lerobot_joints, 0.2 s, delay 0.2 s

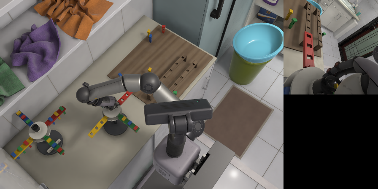R joints 133 0 45 73 145 109 -3, 447 -24 1009, 1 0 -100, -66 -75 -1, 23, tips 12 20 104, 21 55 106, 5 56 105, -9 36 47. Torso joints 701. Base. Camera -102 329 2282, 32 -35 -88, -78 -63 -4
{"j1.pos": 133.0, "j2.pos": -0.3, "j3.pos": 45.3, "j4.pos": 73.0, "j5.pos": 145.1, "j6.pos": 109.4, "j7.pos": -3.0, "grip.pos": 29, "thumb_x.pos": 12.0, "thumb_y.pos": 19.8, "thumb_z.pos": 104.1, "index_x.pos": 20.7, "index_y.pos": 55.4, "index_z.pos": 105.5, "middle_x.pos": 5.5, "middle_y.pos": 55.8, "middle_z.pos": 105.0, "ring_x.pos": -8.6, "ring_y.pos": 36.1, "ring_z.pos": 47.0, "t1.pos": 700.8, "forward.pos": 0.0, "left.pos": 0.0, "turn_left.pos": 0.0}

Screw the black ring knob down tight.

{"j1.pos": 126.9, "j2.pos": 13.7, "j3.pos": 48.3, "j4.pos": 70.2, "j5.pos": 165.5, "j6.pos": 99.5, "j7.pos": 56.1, "grip.pos": 11, "thumb_x.pos": 16.1, "thumb_y.pos": 39.3, "thumb_z.pos": 98.3, "index_x.pos": 18.5, "index_y.pos": 43.1, "index_z.pos": 101.6, "middle_x.pos": 5.2, "middle_y.pos": 47.8, "middle_z.pos": 102.0, "ring_x.pos": -8.6, "ring_y.pos": 36.4, "ring_z.pos": 47.0, "t1.pos": 700.7, "forward.pos": 0.0, "left.pos": 0.0, "turn_left.pos": 0.0}
